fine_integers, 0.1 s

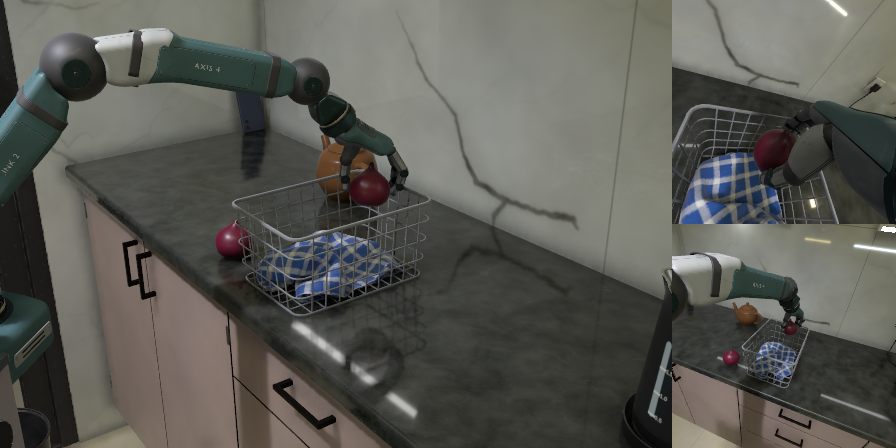R 415 -586 170, 19 8 -98, 22 -97 -3, 66, tips 15 7 125, 21 88 125, 4 88 126. Camera -939 -776 674, 91 17 -39, 18 -98 -2
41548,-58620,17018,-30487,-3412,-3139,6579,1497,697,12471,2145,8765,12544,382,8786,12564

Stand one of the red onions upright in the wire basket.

41318,-58719,13434,-30509,-3454,-3186,5094,1570,1797,12447,2115,8201,12553,411,8285,12483
